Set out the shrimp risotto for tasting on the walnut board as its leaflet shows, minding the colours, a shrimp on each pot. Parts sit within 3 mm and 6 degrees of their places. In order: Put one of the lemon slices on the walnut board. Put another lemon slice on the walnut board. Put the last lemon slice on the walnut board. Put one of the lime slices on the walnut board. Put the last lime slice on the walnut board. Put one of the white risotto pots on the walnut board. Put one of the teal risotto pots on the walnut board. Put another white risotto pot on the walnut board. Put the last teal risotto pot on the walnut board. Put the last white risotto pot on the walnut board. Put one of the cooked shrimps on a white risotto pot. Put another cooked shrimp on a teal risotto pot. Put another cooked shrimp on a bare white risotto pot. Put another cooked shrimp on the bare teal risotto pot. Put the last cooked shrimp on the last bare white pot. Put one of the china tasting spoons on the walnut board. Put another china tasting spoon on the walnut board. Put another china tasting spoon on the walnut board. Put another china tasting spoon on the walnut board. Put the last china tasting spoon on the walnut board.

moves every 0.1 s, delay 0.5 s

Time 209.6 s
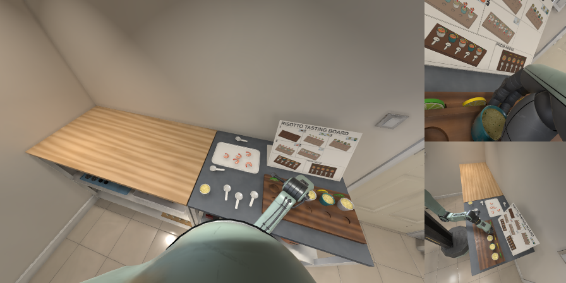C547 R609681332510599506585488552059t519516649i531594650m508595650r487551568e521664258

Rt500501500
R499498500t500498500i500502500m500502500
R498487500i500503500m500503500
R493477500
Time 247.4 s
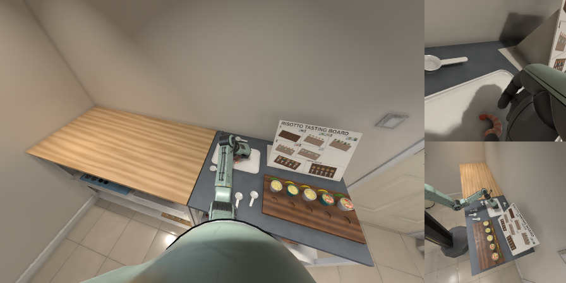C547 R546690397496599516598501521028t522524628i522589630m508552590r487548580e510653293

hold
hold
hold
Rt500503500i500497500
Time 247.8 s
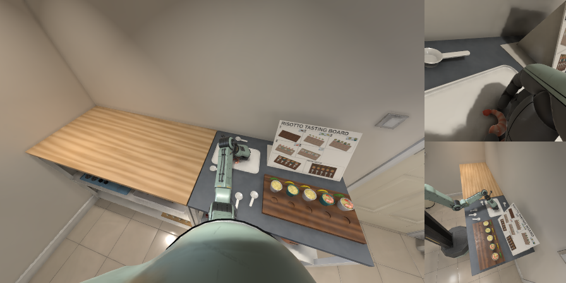C547 R546694397496599516598501521028t522524628i522589630m508552590r487548580e510654292

Rt500505500i500495500
hold
Rt500503500i500495500
Rt500502500i500495500
hold
Rt500499500i500499500m500500499
Rt501502499i501498498m500500497r500500497
Rt501504499i501496498m500499496r500500496
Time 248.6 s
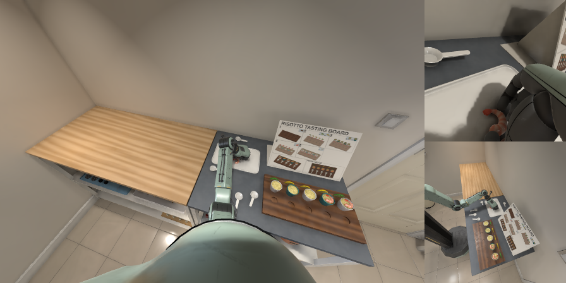C547 R546694397496599517598501521021t522528628i522585630m508552590r487548580e510654292

Rm500500496
R501496499t500505499i500494499m500500496r500500497
R502489498t500505499m500500496r500500497
R509486492m500500496r500500497
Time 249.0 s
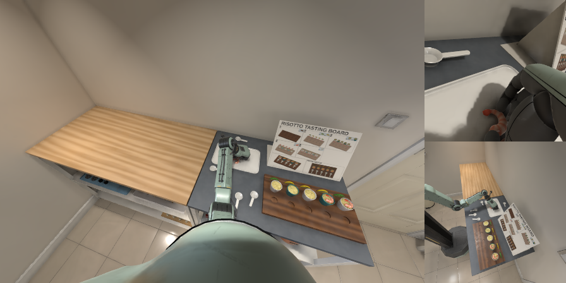C547 R546694397496599517598501521020t522528628i523582631m508552589r487548580e510654292

R520487483t500503499i501496499m500500496r500500497
R530489474t500502499i500497499r500501497
R535490469500499500500m500501499
R537491468t500503499i501496498m500501499r500502499
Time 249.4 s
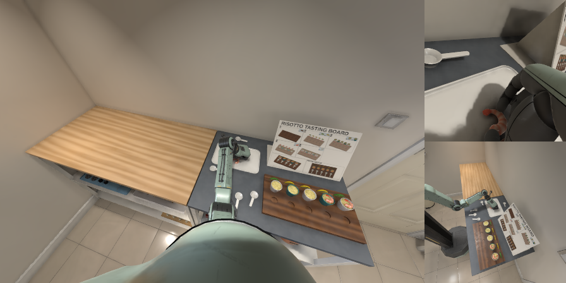C547 R547693396496599517598501521018t522530629i523582630m508552584r487549575e510654292

R537491468i501495498m500501499r500501499
R538491468t500504499m500501498r499501498
R537492468i501494498m500501498
R537492468t500505498i501493497r500501498
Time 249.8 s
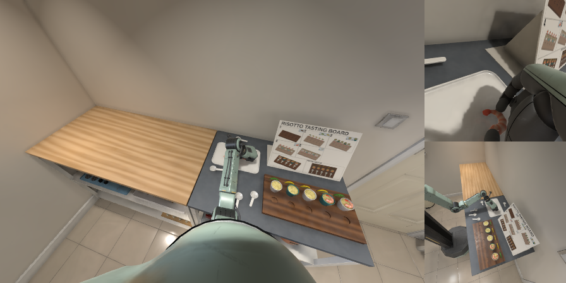C547 R557687388496598517598501522018t522530629i523582631m508552579r487549571e513656288

R537491468m500500499
R537491468500500500500m500500499
R537491468
R537491468
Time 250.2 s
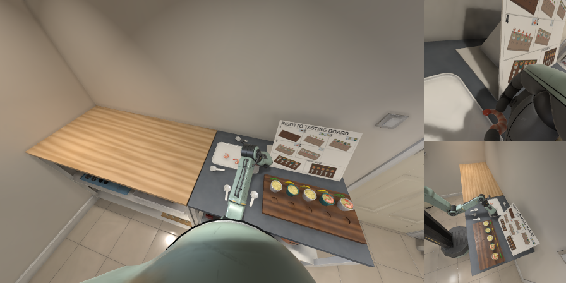C547 R573683373495598517597501522018t522530629i523582631m508554578r486551569e518659279

R537492467
R537492468
R537491468
R538490468
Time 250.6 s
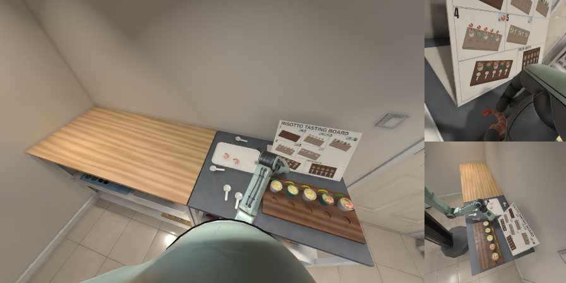C547 R590679359495598517597501523018t522530629i523582631m508554576r487551568e522661273

R538491468
R537493468
R535497469
R527504476499500499500
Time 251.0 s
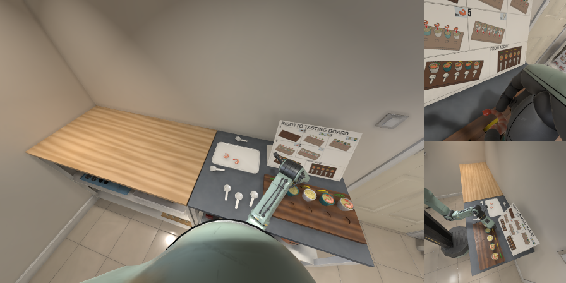C547 R607675344495598517597501523018t522530629i523581631m508554576r487551568e528661269

R514514487
R504516496
hold
R499502501t500504499i501494498
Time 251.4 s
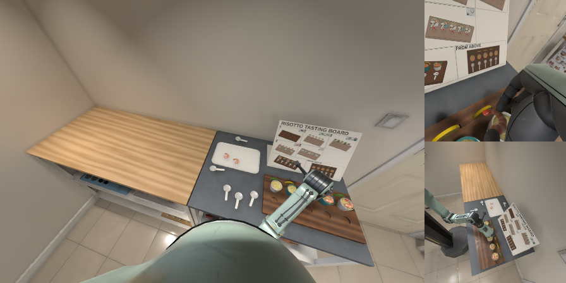C547 R623672330495598517597501523018t522530629i523581631m508554576r487551568e536659266

Rt500502499i501496499
R500500500t500501499i501497499m500499502r500499501
R500502500m500499503r500499502
R500506500501499500500m500499503r500499503
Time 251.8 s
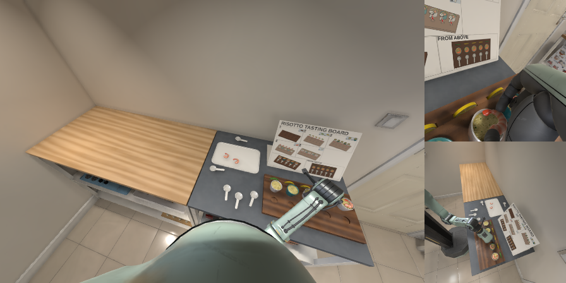C547 R629677325495599516597501523018t522530629i523581631m508554576r487551568e538659263

R500508500m500500502
R500507500
R500505500
hold
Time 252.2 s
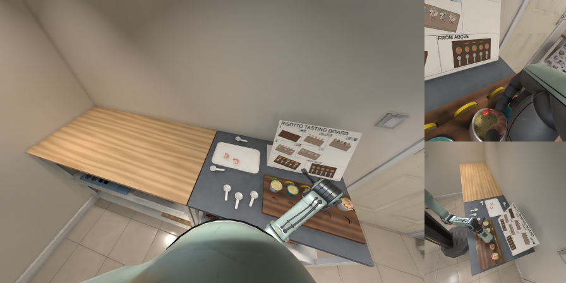C547 R629677325496599516597500523018t522530629i523582631m508554577r487551568e537659263

hold
hold
Ri500498499
Rt500500501i500499500
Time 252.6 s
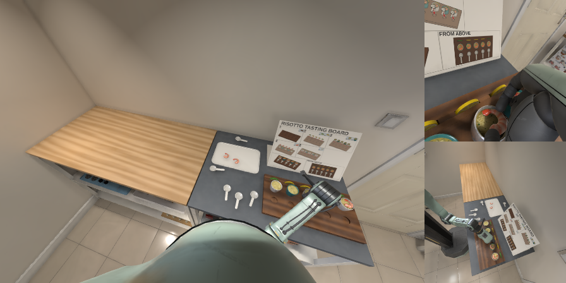C547 R629680325495598517597500524018t522530628i523582631m508553580r487550571e537660262

Rt500499500i500501500
hold
Rt500499500i500502500
Rt500498500i500502500
Ri500502500
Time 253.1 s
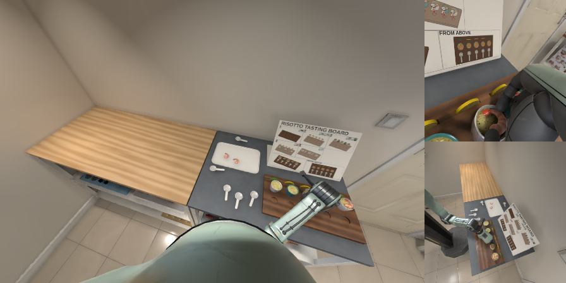C547 R629681325496598517597500524018t522530628i523582631m508553580r487550571e536660262

Ri500502500
hold
hold
R492492505500497500500t500499500i499502500
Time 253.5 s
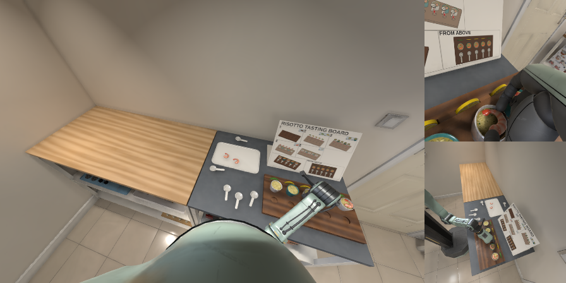C547 R629681325496598517597500524020t522529629i523583631m508553580r487550571e536660262

R483486512500492500500t500496500i499505500m500499503r500499503
R471490521500487500500i499504500m500499506r500499506
R462497527500484500500i500502499m500500507r500499506
R458500530500482500500m500500506r500499505
R458500531500482501500r500499503
R458501530500482501500m500500502
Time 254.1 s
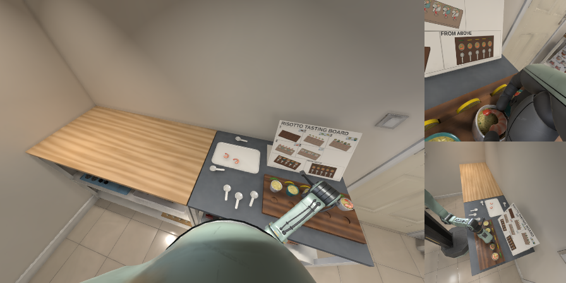C547 R628679326495598517597500525023t522527629i523586631m508553580r487550571e536660263

R458501530500481501500r500500501
R458500530501481501500m500500501
R458500531501482501500
R458500531500482501500
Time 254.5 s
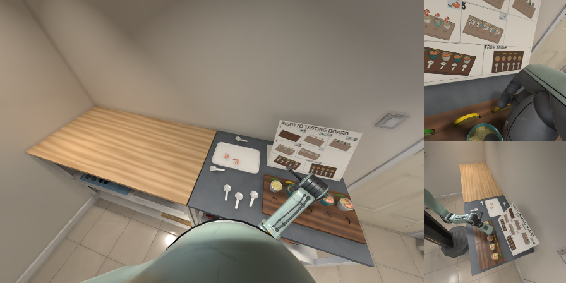C547 R612677337492599515588500547028t522524629i522589630m508553587r487549577e532661263

R458500531500481501500
R458501531501481501500
R458501530501482501500
R458500530500482501500
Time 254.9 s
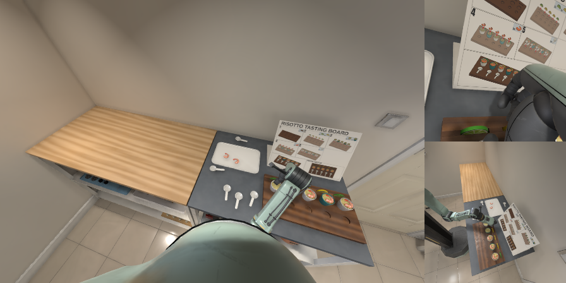C547 R593677350488599512572500570028t522523629i522589630m508552589r487548579e528661265

R458500531500482501500
R458500531501482501500
R458502531501482501500
R461509529501483500500
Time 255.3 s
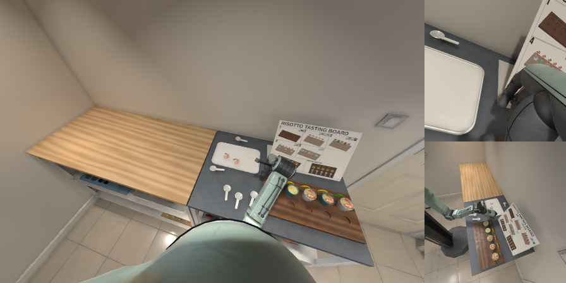C547 R574677363485599508549501587028t522523629i522589630m508552589r487548579e525661270

R465517525501485500500
R479523515500491501500
R493525505
R500516500
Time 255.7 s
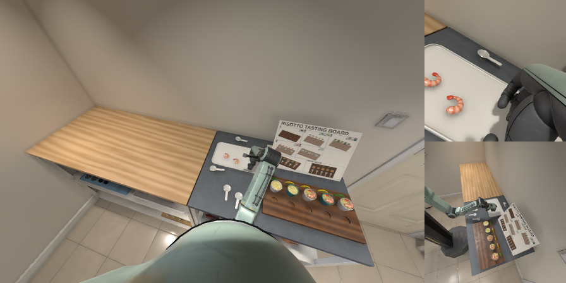C547 R555678377483599503523501597028t522523629i522589630m508552589r487548579e524659277

R501506499501500500500
hold
hold
R500501501
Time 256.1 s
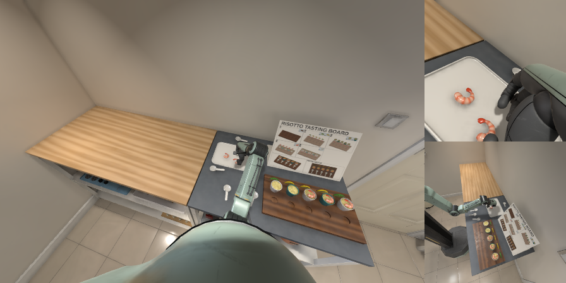C547 R541684387483599498502502600028t522523629i522589630m508552589r487548579e522657283

R500503500
R499508500
R499512500
R500511500
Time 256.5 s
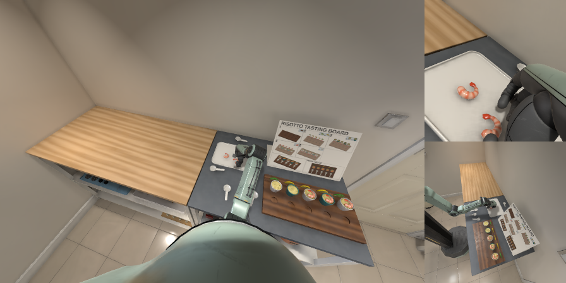C547 R541689387483598499501501600028t522523629i522589630m508552589r487548579e522657282

R500507500
R500503500
R500501500
hold
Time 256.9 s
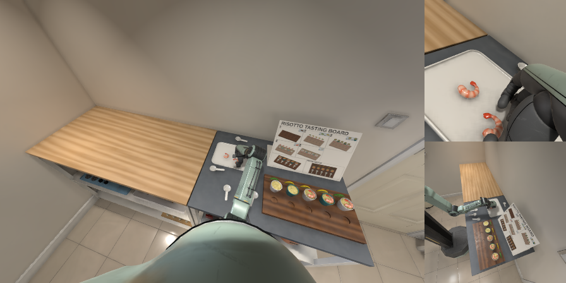C547 R541691387483598499502501600028t522523629i522589630m508552589r487548579e521658281

hold
Rt500502500i500499500
Rt500505500i500495500
Rt500505500
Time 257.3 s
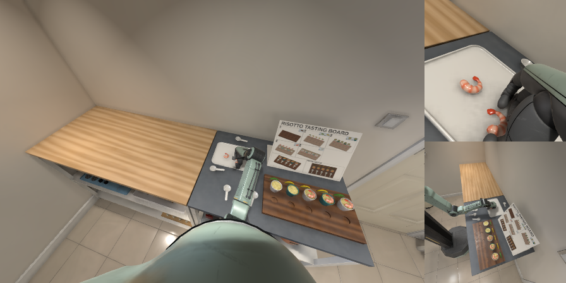C547 R541694387483598499502501600028t522523629i522589630m508552589r487548579e521658280

Rt500504500i500495500
Rt500503500i500496500
Ri501496501
Rt500498500i500499500
Rt500500499i500498499m500500498r500500499
Rt500503498i500496497m500499496r500500496
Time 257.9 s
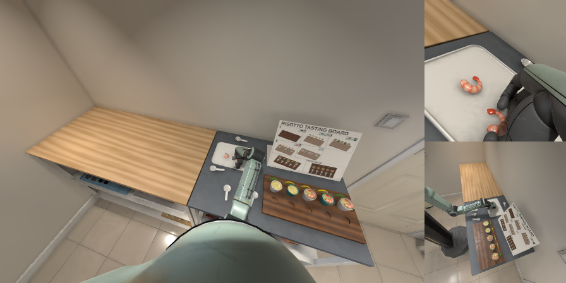C547 R541694387483598499502501600022t522527629i522586630m508552589r487548579e521658280

Rt501505498i501496498
R500499500t501506499i501494498m500500496r500500496
R502493499500501500500t500505499m500500496r500500497
R505486496500502500500m500500496r500500497
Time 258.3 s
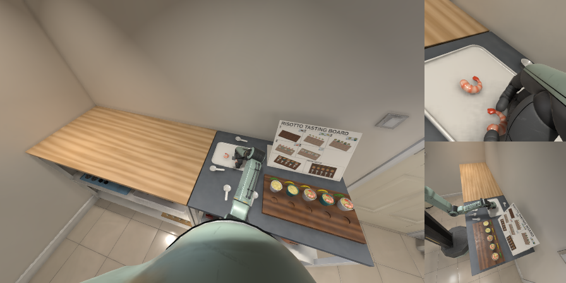C547 R541694387483598499502501600020t522529629i523583631m508552589r487548579e521658281

R516484487501506500500m500500496r500501497
R527486477500511500500t500505499i501494498m500500496r500501497
R534488471500514500500
R537489469500515500500m500501497r500501497
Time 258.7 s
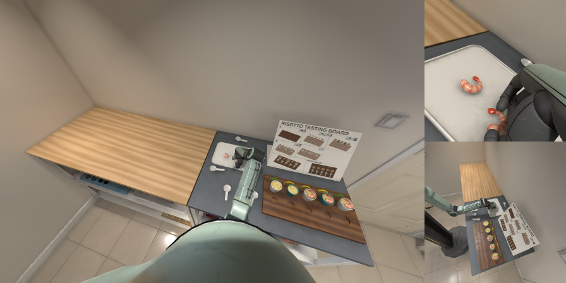C547 R541694387483598499502501600018t523529628i523582630m508552585r487548575e521658280

R538490469499515500500
R539489469499515500500
R539489468499516500500m500501498r500502499
R538489468499516500500
